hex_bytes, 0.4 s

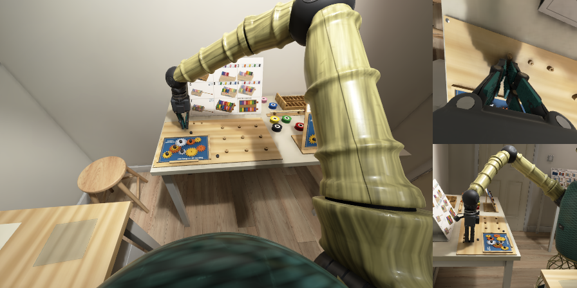R -163 468 623, 0 100 -1, 100 0 9, 8. Camera 1300, 0 70 71, 100 0 0

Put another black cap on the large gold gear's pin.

5F886B6F2800800800FFF
